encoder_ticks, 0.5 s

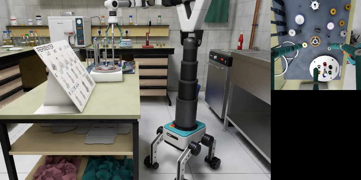R joints 85 111 -90 107 -90 84 65, 268 -574 1027, 0 -1 -100, -35 94 0, 87, tips 0 -49 200, 43 25 200, -43 25 200. Torso joints 460. Base. Camera 1223 869 1157, -60 -74 -30, -77 64 0
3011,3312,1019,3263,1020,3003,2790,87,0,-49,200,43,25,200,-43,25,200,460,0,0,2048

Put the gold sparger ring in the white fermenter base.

2955,3253,870,3210,991,2803,2805,45,0,-28,199,26,16,200,-25,14,200,457,0,0,2048
